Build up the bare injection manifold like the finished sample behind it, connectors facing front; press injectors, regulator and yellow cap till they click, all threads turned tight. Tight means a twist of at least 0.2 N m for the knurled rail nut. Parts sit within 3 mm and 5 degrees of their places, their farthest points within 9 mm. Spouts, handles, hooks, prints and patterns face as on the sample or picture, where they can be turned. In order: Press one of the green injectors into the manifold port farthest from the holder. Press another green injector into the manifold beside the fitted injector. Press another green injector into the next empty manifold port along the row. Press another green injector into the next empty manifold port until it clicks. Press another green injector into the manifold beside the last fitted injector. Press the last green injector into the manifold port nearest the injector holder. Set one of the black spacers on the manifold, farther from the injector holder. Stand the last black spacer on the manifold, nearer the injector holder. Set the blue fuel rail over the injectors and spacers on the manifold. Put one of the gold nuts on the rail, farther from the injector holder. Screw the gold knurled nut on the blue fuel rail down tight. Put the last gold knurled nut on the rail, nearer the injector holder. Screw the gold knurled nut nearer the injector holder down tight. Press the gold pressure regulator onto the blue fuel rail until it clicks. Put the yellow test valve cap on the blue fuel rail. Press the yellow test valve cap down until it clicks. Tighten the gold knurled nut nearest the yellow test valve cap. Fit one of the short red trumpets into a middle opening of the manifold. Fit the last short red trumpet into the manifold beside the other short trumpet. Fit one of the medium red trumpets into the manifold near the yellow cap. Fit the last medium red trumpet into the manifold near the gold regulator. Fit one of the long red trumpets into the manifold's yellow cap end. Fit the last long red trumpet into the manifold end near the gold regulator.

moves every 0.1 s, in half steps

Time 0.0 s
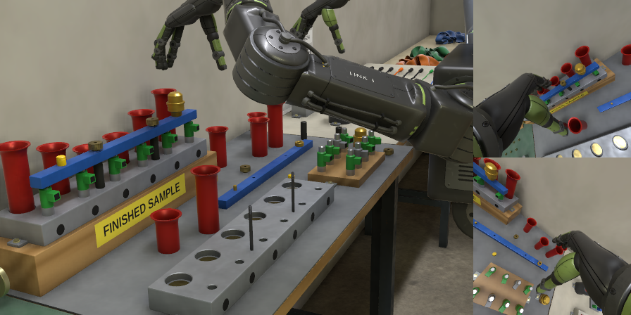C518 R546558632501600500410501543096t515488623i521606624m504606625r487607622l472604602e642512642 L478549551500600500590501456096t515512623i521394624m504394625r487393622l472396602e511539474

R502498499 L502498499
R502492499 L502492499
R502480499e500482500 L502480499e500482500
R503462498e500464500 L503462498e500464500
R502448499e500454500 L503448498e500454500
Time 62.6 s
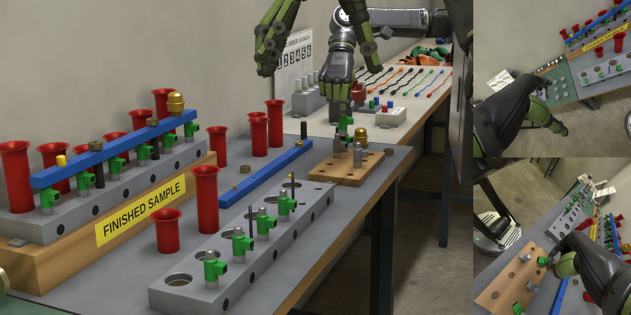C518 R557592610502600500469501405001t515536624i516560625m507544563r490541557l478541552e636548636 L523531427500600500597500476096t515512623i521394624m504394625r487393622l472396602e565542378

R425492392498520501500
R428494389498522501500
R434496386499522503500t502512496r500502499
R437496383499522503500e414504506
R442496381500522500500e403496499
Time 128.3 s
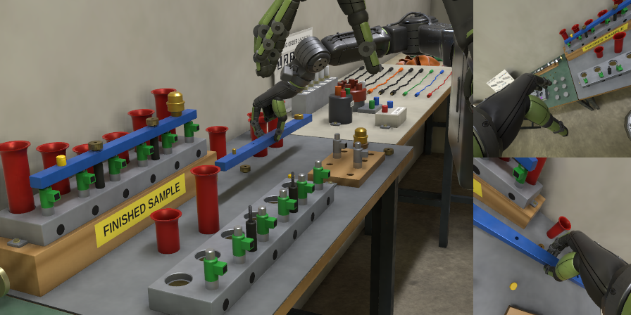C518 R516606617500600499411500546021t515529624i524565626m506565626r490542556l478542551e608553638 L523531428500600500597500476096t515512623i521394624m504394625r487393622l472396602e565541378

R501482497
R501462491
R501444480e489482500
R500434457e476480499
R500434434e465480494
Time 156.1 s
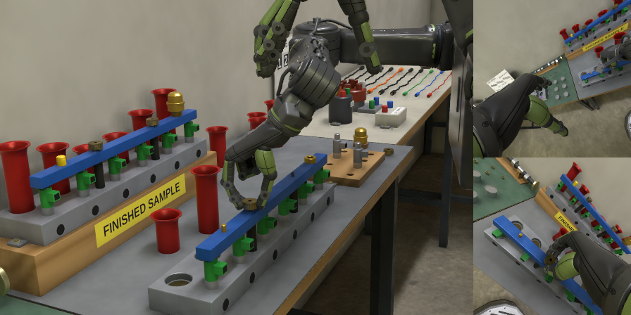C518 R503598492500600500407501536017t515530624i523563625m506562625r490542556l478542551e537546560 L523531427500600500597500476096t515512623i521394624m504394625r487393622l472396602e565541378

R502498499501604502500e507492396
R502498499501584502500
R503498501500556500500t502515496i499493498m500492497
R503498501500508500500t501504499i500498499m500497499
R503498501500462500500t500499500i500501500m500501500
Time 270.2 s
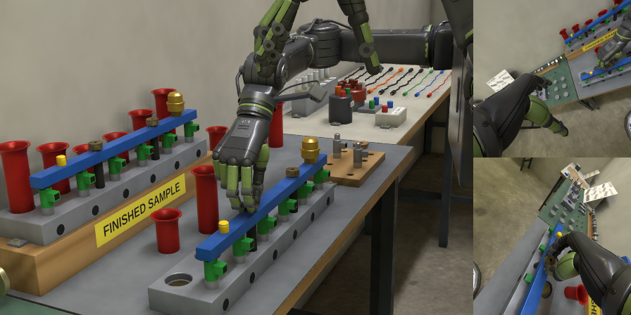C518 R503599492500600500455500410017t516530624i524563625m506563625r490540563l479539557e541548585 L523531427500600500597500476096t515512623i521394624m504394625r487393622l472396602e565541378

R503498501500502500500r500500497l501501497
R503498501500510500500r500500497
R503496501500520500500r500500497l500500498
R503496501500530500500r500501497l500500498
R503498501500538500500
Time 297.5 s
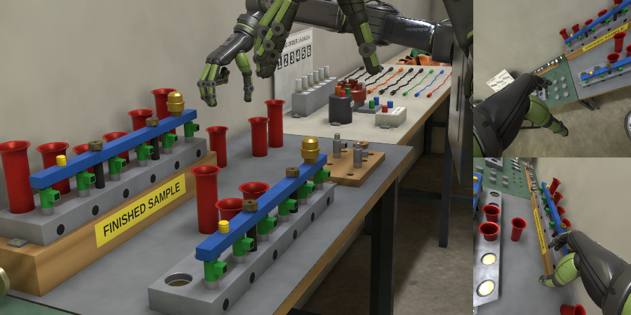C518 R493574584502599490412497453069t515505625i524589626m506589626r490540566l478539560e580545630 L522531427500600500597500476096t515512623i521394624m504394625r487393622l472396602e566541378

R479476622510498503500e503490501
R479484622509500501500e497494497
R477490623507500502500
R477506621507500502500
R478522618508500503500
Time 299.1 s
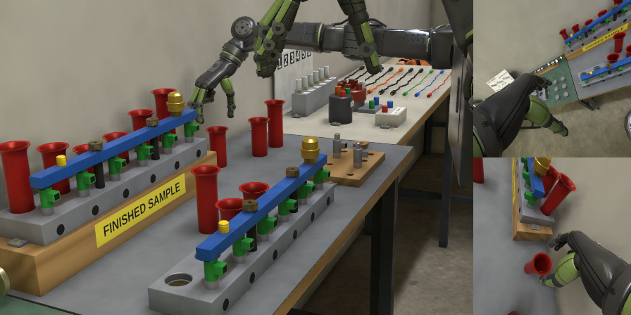C518 R482597636500600499412500452069t515505625i524589626m506589626r490540566l478539560e572553625 L523531427500600500597500476096t515512623i521394624m504394625r487393622l472396602e565542378

hold
R504498499
R503498497
hold
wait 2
R502500499
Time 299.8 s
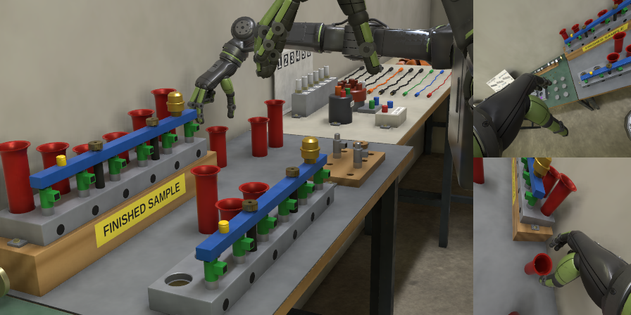C518 R482597635500600499412500452069t515505625i524589626m506589626r490540566l478539560e572553625 L523531427500600500597500476096t515512623i521394624m504394625r487393622l472396602e565542378

R502508499
R502526499500502500500
R502544499
R502552499
R502546499t500504500i500497500m500495500
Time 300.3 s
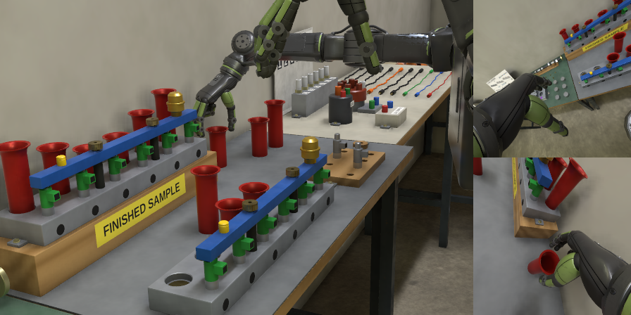C518 R482607635500600499412500453069t515505625i524589626m506589626r490540566l478539560e572557624 L523531427500600500597500476096t515512623i521394624m504394625r487393622l472396602e565542378

R502530499
R502514499t500504500i500496500m500495500
R502502499t500504500i500496500m500495500
Rt500504500i500496500m500495500
Rt500504500i500496500m500494500
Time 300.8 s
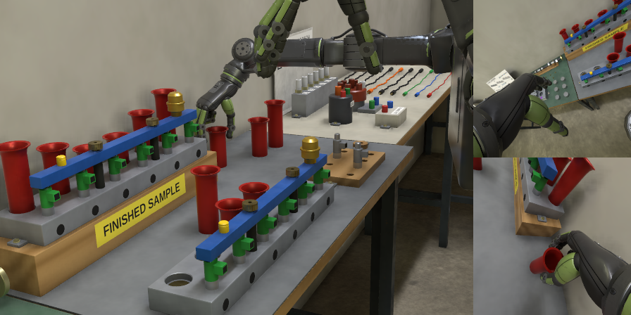C518 R482610635500600499412500452055t515511625i524582626m506580626r490540566l478539560e572559624 L523531427500600500597500476096t515512623i521394624m504394625r487393622l472396602e565542378

Rt500504500i500495500m500494500
Rt500504500i500495500m500494500
Rt500504500i500495500m500494500
Rt500504500i500494500m500494500
Rt500504500i500494500m501494500
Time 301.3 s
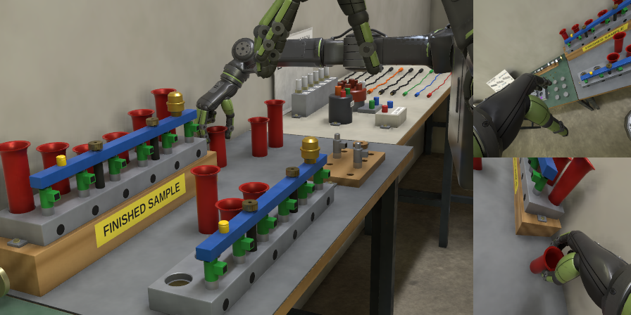C518 R482610635500600499412500452041t515517625i524574626m506571626r490540566l478539560e572559624 L523531427500600500597500476096t515512623i521394624m504394625r487393622l472396602e565542378

Rt500505500i500494500m501494500
Rt500499500i500494500m500499499
Ri500494500
Rt500506499i500498499m500495498
Rt500513498i499498498m500493498r500501498l501501498
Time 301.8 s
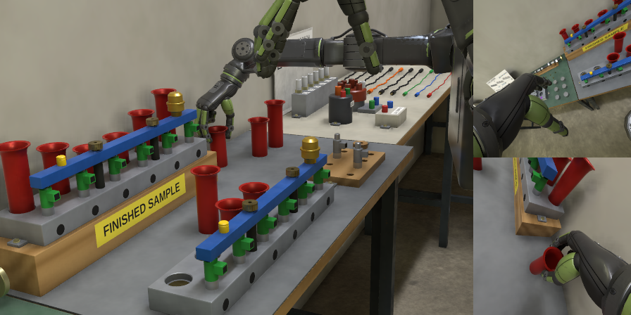C518 R482610635500600499412500452037t515517624i524569626m506569625r490540566l478539560e572559624 L523531427500600500597500476096t515512623i521394624m504394625r487393622l472396602e565542378

Ri499498499m500494499r500500497l501501497
Rt500510499i499497500r500500497
R502494499i500496499r500500497l501500497
R502486499m500493498r500500497
R502464499
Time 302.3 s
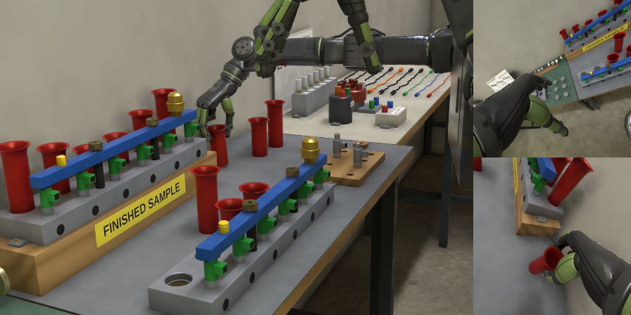C518 R482609635500600499412500452036t515518624i524569625m507569626r490540561l479539555e572559624 L522531427500600500597500476096t515512623i521394624m504394625r487393622l472396602e565542378

R503440501r500500497l500500498
R503410501t501510499l500500498
R502390499t501511498i499496499m499493497r500501497l500500498e493444498 Le500500500
R502376499t501512498i499495499m499492497l500501498
R502370499
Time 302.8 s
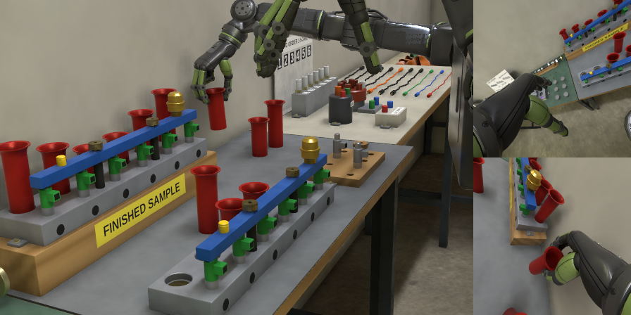C518 R482582635500600500412500453036t516518624i524569625m506568626r490541557l479540552e571547624 L523531427500600500597500476096t515512623i521394624m504394625r487393622l472396602e565542378

R501372497r499501499
R500374496l500501499
R502384484
R503400469r500501499l500501499
R503430441502498499500
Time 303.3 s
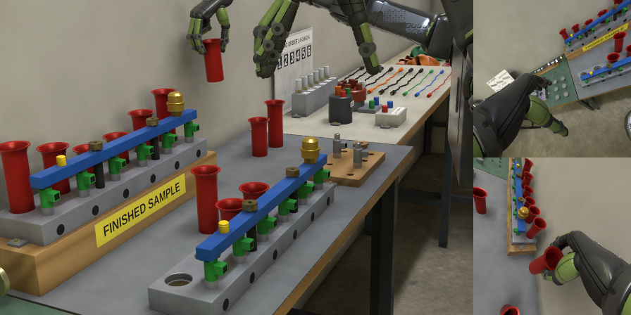C518 R482553631500600500412500453036t516518624i524569625m506568626r490542556l478542551e565531616 L522531427500600500597500476096t515512623i521394624m504394625r487393622l472396602e565542378

R504458417502496499500e522490517
R505488397500492500500e529504525
R503508383498490501500
R503520376498490501500
R502526374498488501500
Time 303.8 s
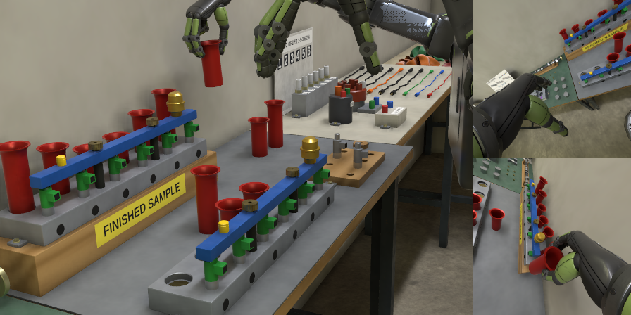C518 R482553601500600501416501446036t516518624i524569625m506568626r490542556l478542551e570533621 L523531427500600500597500476096t515512623i521394624m504394625r487393622l472396602e565542378

R503528376498486501500e492514497
R504530378498484501500e483510490
R504528378498484501500e476508484
R502528379496482501500e470508478
R502530379496482501500
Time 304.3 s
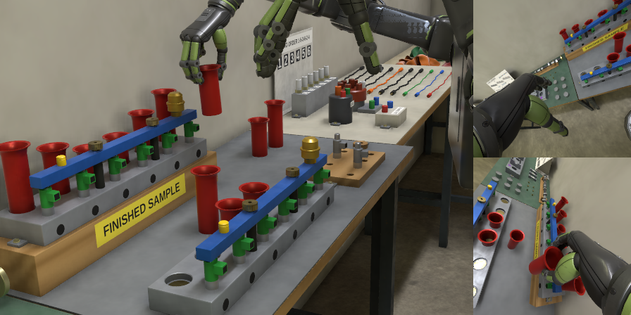C518 R483561571500600500424500435036t516518624i524569625m506568626r490542556l478542551e565535618 L523531427500600500597500476096t515512623i521394624m504394625r487393622l472396602e565542378

R503530381498482501500
R504528378498484501500
R504528378498484501500e458506454
R504528380498484501500t499512498m500492497r500501500e455504447
R503528381498484501500e455506440
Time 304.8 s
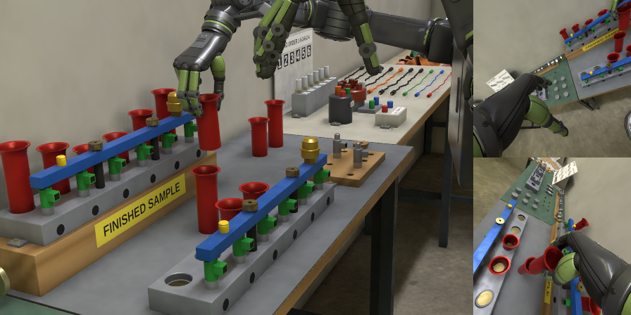C518 R483570535500600498436499423035t516518624i524569625m506568626r490543556l478542551e554538606 L522531427500600500597500476096t515512623i521394624m504394625r487393622l472396602e565542378

R503528381498486501500e455508434
R503528381498488501500e456506427
R504528380498488501500
R503530383499490503500
R503536387499492503500
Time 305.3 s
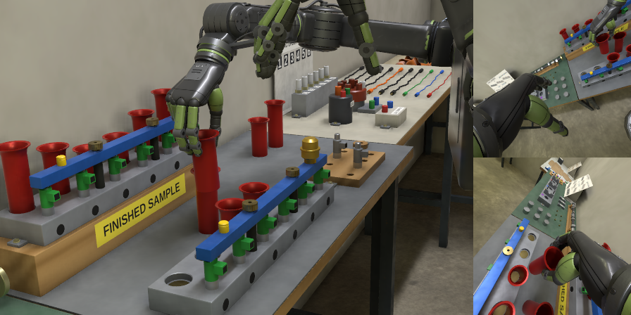C518 R483579502500600497445498416035t515518624i524569625m506568626r490543556l478542551e543540587 L522531427500600500597500476096t515512623i521394624m504394625r487393622l472396602e565542378

R504546395498494501500
R503560426e484524442
R504568460
R502560488
R502544499
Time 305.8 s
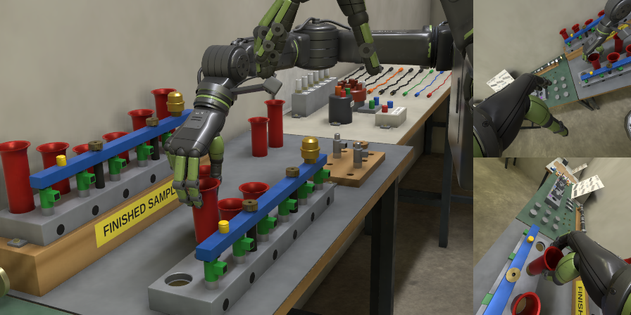C518 R484595488500600497447497415035t515518624i524569625m506568626r490543556l478542551e539547574 L522531427500600500597500476096t515512623i521394624m504394625r487393622l472396602e565541378

R501526504
R503510501
R503502501
hold
hold
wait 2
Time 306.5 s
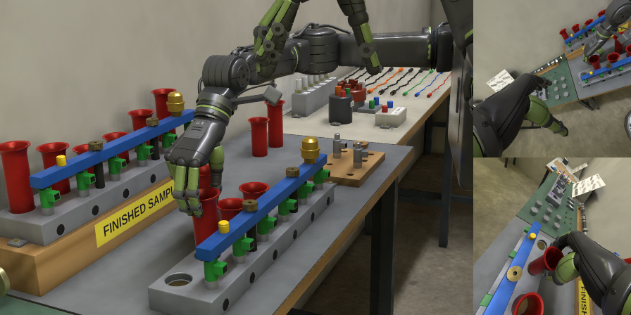C518 R484597488500600496447497415035t515518624i524569625m506568626r490543556l478542551e538550574 L522531427500600500597500476096t515512623i521394624m504394625r487393622l472396602e565541378

R503498503
R504498505
hold
Rt501512499m500491497
R503496501500498500500
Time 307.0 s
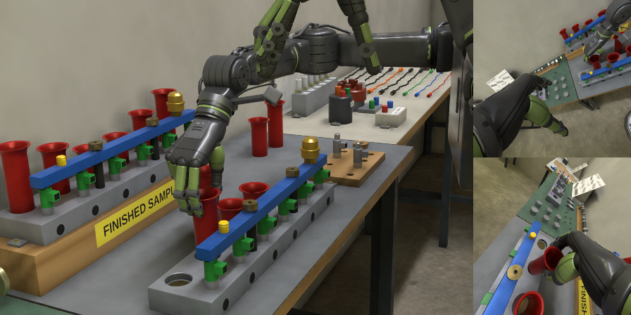C518 R484598488500600496447497415036t515518624i524569625m506568626r490543556l478542551e539550574 L522531427500600500597500476096t515512623i521394624m504394625r487393622l472396602e565541378

hold
R504498500501500502500
R504500500500500504500
R503506501498500505500
R503518501498498505500
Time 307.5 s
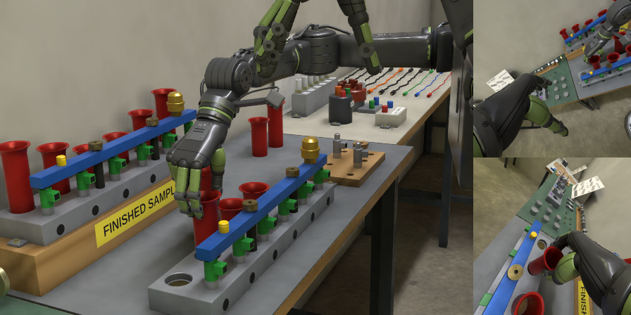C518 R484599488497600496448495415036t516518625i524569625m506568626r490543556l478542551e539550575 L523531427500600500597500476096t515512623i521394624m504394625r487393622l472396602e565541378

R505524502498498505500
R503522503
R503516501
hold
R503500501
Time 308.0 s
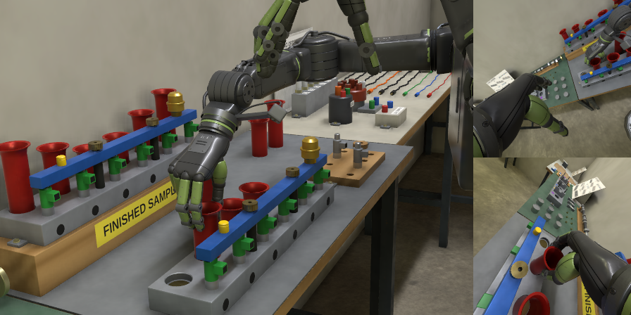C518 R484604488496600495448493415036t516518625i524569625m506568626r490543556l478542551e539554576 L523531427500600500597500476096t515512623i521394624m504394625r487393622l472396602e565541378

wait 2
Rt500507499i500497500m500494498
R503496501t500501500i500499500m500499500
Rt500498500i500502500m500502500
Rt500497500i500504500m500504500
Rt500493500i500509500m500511500r500499501l500499501
Rt500486499i500516500m500519499r500500503
Rt500489500m500515500r500499504l501498505
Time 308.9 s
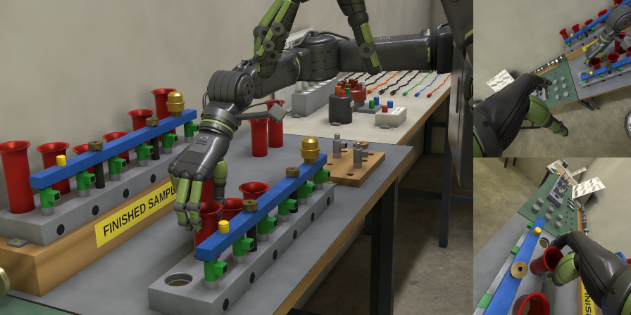C518 R484603488496600495448493415056t516509625i524580625m506581626r490542557l478541551e539554576 L522531427500600500597500476096t515512623i521394624m504394625r487393622l472396602e565541378

Rt499496500i500508500r500497505l501499504
Rm500501500r500498506l501498504
Rr500499505l501498503
Rl500499502
Rl500500502
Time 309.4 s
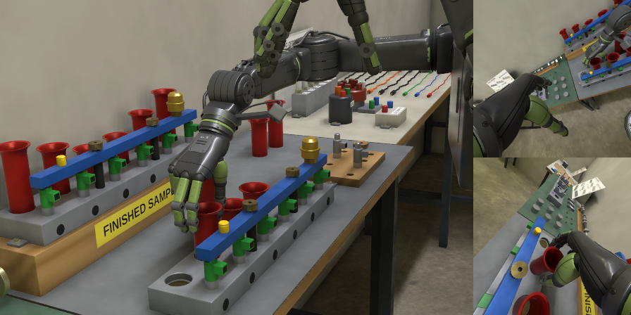C518 R484603488496600495448493415068t515505625i524588625m506588625r490540565l479538558e539554576 L522531427500600500597500476096t515512623i521394624m504394625r487393622l472396602e565541378

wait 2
R503494501l500501501
R503484501
R503464501
R504446505t500499500i500501500m500501500e499468503
R507444523e505464517
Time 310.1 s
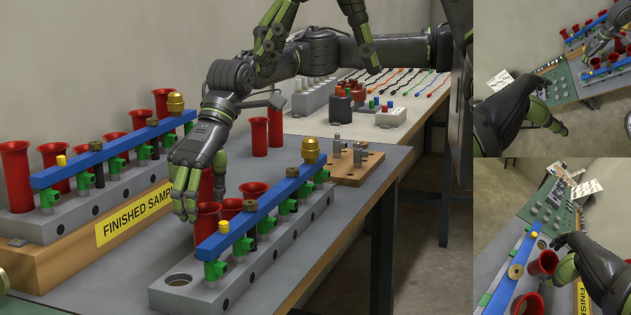C518 R484597488496600495448494415068t515505625i524588625m506588625r490540566l478539560e539550576 L522531427500600500597500476096t515512623i521394624m504394625r487393622l472396602e565541378

R510450548500502500500i500501500
R515468582
R516476607500504500500
R521490625501508497500
R523496629501508497500e550498594
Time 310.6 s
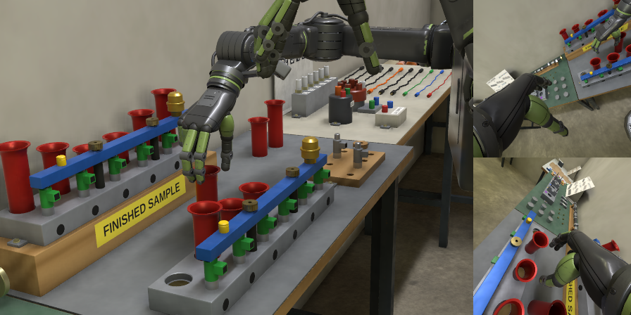C518 R487589511496600496445494417069t515504625i524589625m506589625r490540566l478539560e546546596 L522531427500600500597500476096t515512623i521394624m504394625r487393622l472396602e565542378

R524500626501510497500e557496589
R523500624501512497500
R522500627501514497500
R521498629502514499500
R523500629502514499500e572502564
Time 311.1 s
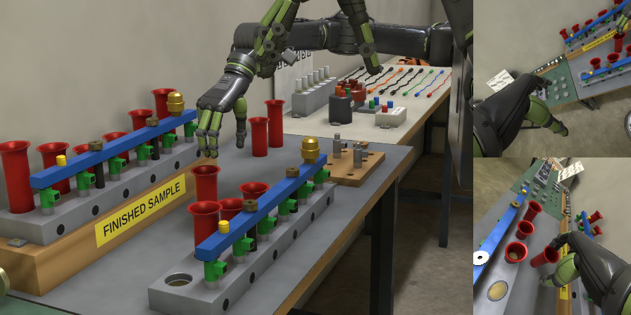C518 R493589545496600497436495423069t515504625i524589625m506589625r490540566l478539560e563548618 L523531427500600500597500476096t515512623i521394624m504394625r487393622l472396602e565542378

R523500629501516497500e571502556
R522498627501516497500e570500548
R522500627501516497500
R522498627501516497500
R522498627501518497500
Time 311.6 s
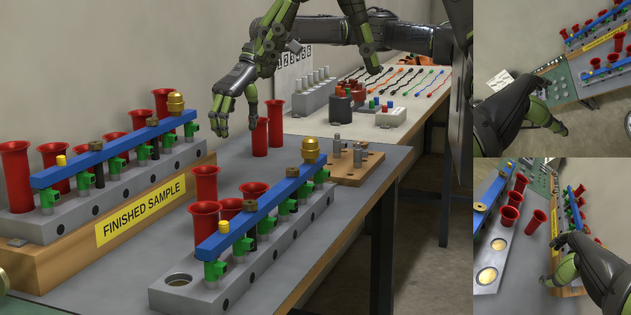C518 R498590579498600498425497434069t515504625i524589625m506589625r490540566l478539560e583549631 L523531427500600500597500476096t515512623i521394624m504394625r487393622l472396602e565542378

R522500627503516497500
R520500628501516497500e550498519
R522498627501514497500
R522498627502514499500
R522500627502514499500
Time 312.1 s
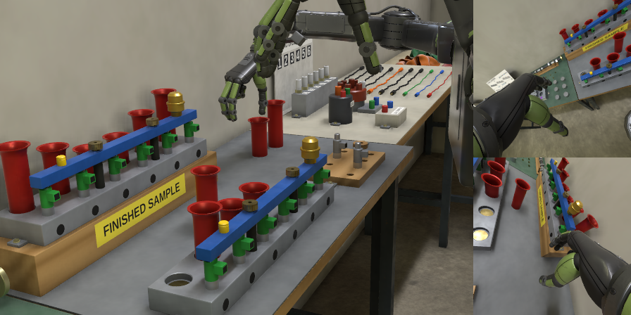C518 R503590613499600499416499445069t515504625i524589625m506589625r490540566l478539560e596549636 L523531427500600500597500476096t515512623i521394624m504394625r487393622l472396602e566541377

R522500627501512497500
R522500627501510497500
R520504623502508499500
R519510613e487498499
R517518592502502499500e479500495
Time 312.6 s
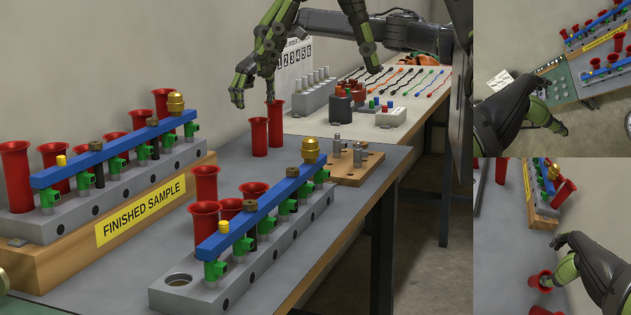C518 R508592646501600499412500452069t515504625i524589625m506589625r490540566l478539560e597550636 L523531428500600500597500476096t515512623i521394624m504394625r487393622l472396602e566541377

R512522562e481504495
R506526532
R502518510
R503510501
hold
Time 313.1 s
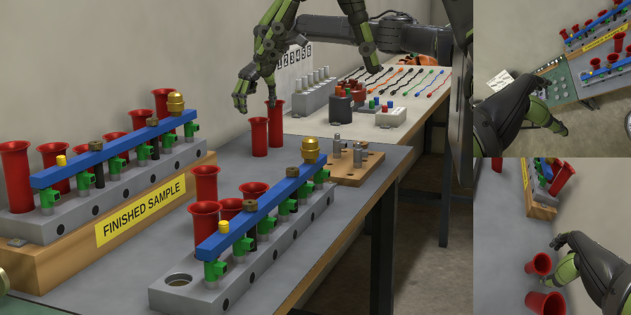C518 R509597655501600500412501452069t515504625i524589625m506589625r490540566l478539560e594552635 L523531428500600500597500476096t515512623i521394624m504394625r487393622l472396602e565542378

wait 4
R501498497
hold
R501498497
hold
hold
R502500499
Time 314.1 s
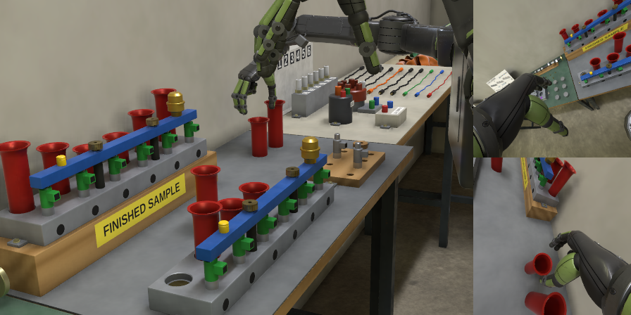C518 R509597655501600500412501453069t515504625i524589625m506589625r490540566l478539560e595552635 L523531428500600500597500476096t515512623i521394624m504394625r487393622l472396602e565542378

R502508499
R502526499
R502544499498500501500
R502550499
R502548499t500504500i500495500m500495500
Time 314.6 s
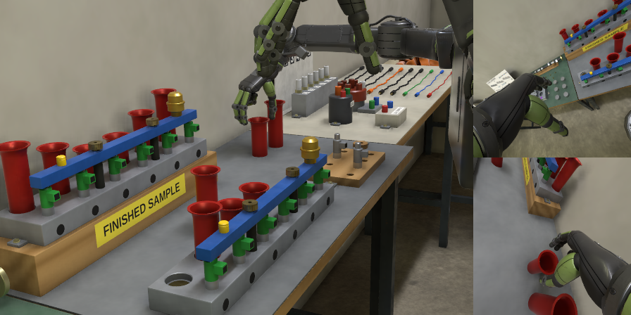C518 R509604655501600499412500453069t515504625i524589625m506589625r490540566l478539560e594555635 L523531428500600500597500476096t515512623i521394624m504394625r487393622l472396602e565542378

R501530497
R501514497t500504500i500495500m500495500
Rt500504500i500495500m500495500
Rt500504500i500495500m500495500
Rt500504500i500495500m500495500
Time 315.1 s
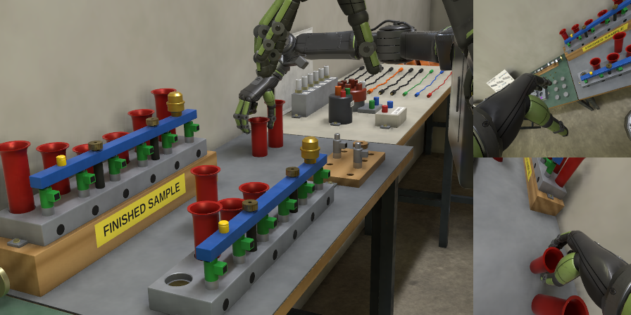C518 R509611655501600499412500453055t515510625i524581625m506581626r490540566l478539560e594557635 L523531428500600500597500476096t515512623i521394624m504394625r487393622l472396602e565542378

Rt500504500i500495500m500495500
Rt500504500i500495500m500495500
Rt500504500i500495500m500495500
Rt500504500i500495500m500495500
Rt500505500i500495500m500495500
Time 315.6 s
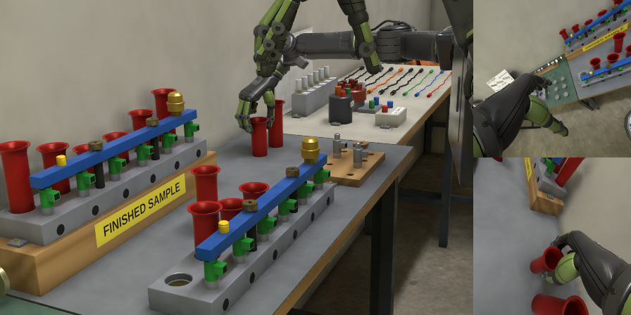C518 R509610655501600499412500453041t515516625i524573625m506573626r490540566l478539560e594557635 L523531428500600500597500476096t515512623i521394624m504394625r487393622l472396602e565542378

R502498499t500505500i500495500m500495500
Rt500500499i500499500m500494500
Rt500504499i499498499m500498499
Rt501509499i499496499m500497498r500500498l501500498
Rt501512499i499495499m500497498r500500497
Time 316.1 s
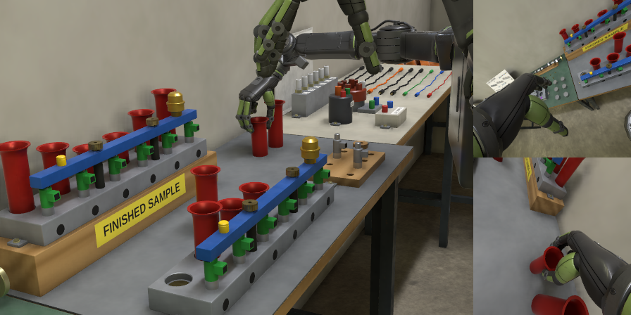C518 R509611655500600499412500453036t515519624i524570625m506570625r490540564l479539558e594557635 L523531428500600500597500476096t515512623i521394624m504394625r487393622l472396602e565542378

Rr500500497l501500497
Ri500494499m500495499r500500497
R502494499r500500497l501500498
R503486497r500500497l500500498
R502472484t500510498r500500497l500500498
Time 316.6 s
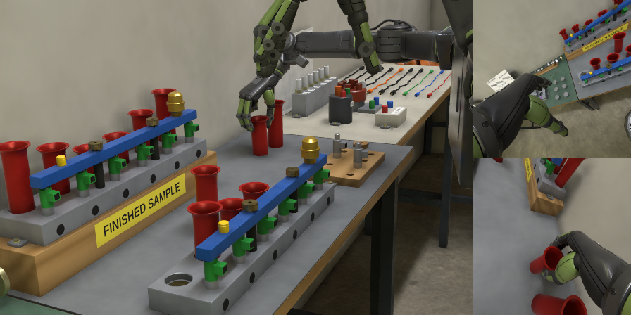C518 R509609654501600499412500453036t515519624i524570625m507570626r490540560l479539555e594557635 L522531428500600500597500476096t515512623i521394624m504394625r487393622l472396602e565542378

R503460464t500511498i499493499m499494498l500500498
R506458433500496500500r500501498l500501498
R507462403500492500500l500501498e540480510
R506470384500488500500
R506478379498484501500t501511498r499501499l500501499
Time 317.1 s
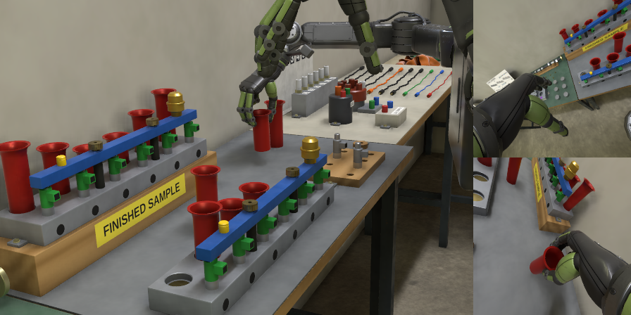C518 R510600632501600500415500447035t515520624i524570626m506569625r491541558l479540552e603552637 L523531427500600500597500476096t515512623i521394624m504394625r487393622l472396602e565542378

R507482375498480501500
R507484375498478501500
R507484375498476501500r500501499l500501499
R507482375498476501500e477494496
R507482375498476501500e470490495
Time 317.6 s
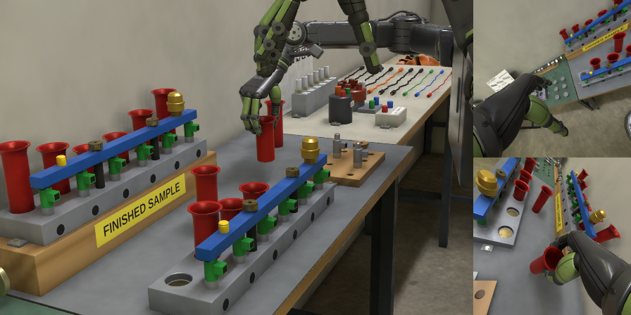C518 R512596599500600499428499430035t515519624i524570626m506569625r490542556l478542551e601552637 L523531427500600500597500476096t515512623i521394624m504394625r487393622l472396602e565542378

R507482377498476501500e462492491
R507484377498476501500e454498488
R506482377498478501500e447496484
R507486377498482501500e441492480
R507490381498486501500
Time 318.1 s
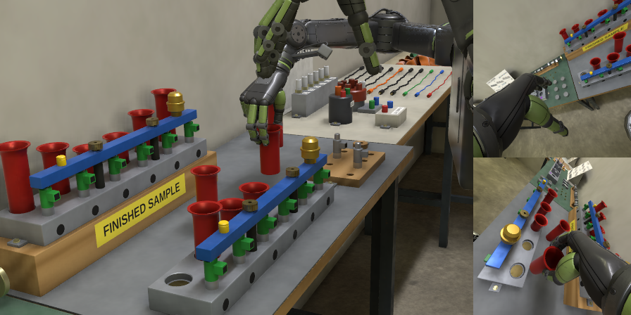C518 R514593565500600498443498418035t515519624i524570626m506569625r490542556l478542551e588550633 L522531427500600500597500476096t515512623i521394624m504394625r487393622l472396602e565542378

R507498392498488501500
R505506410498492501500
R505518442
R505522470
R505516490
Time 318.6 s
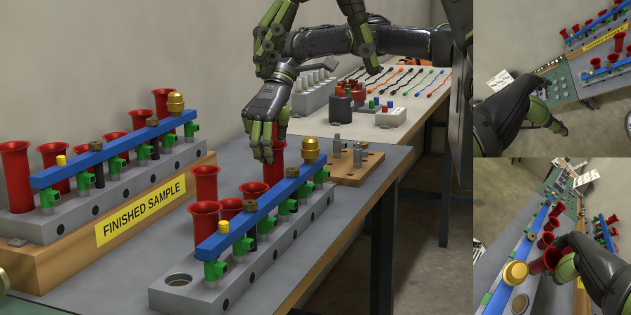C518 R515596548500600498447498415035t515520624i524570626m506569625r490542556l478542551e576551627 L522531427500600500597500476096t515512623i521394624m504394625r487393622l472396602e565542378

R503508501
hold
hold
hold
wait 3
R503498503
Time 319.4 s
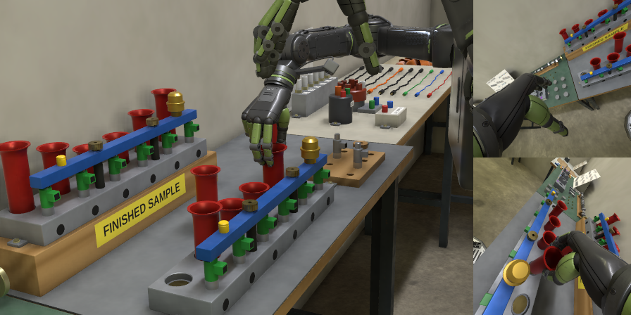C518 R515597548500600497447497415035t515520624i524570626m506569625r490542556l478542551e576552627 L522531427500600500597500476096t515512623i521394624m504394625r487393622l472396602e565542378

hold
hold
hold
R503500503498500501500
R503506503t502511498i498493498m501495498r500501500
R505516502498498501500
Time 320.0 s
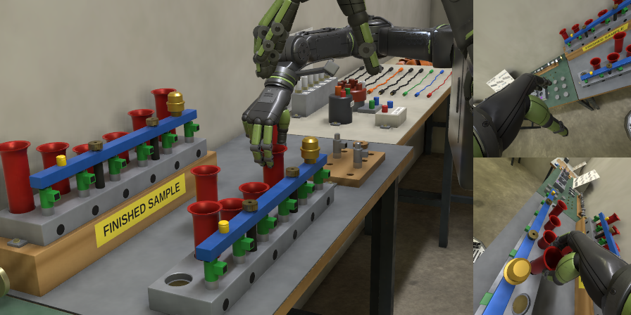C518 R515599548499600496447497415035t515519624i524570625m506569625r490543556l478542551e577552628 L522531427500600500597500476096t515512623i521394624m504394625r487393622l472396602e565542378

R504524500498498501500
R503522501
R503518501499500503500
R505516502
R504512500
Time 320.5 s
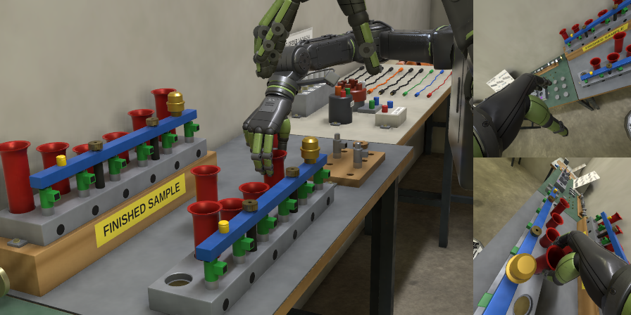C518 R515603548498600495448495415035t515519624i523569625m507569625r490543556l478542551e578555628 L523531427500600500597500476096t515512623i521394624m504394625r487393622l472396602e565542378

R504506500
hold
hold
R504498500
R504488500
R504478500e501484502
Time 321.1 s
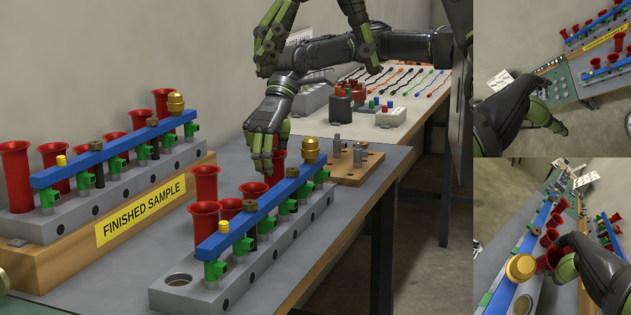C518 R515602548498600495448495415035t515519624i523569625m507569625r490543556l478542551e578555628 L522531427500600500597500476096t515512623i521394624m504394625r487393622l472396602e565542378

R504470500
R503474501
R503482501
R503490501
Rt500512498i500494499
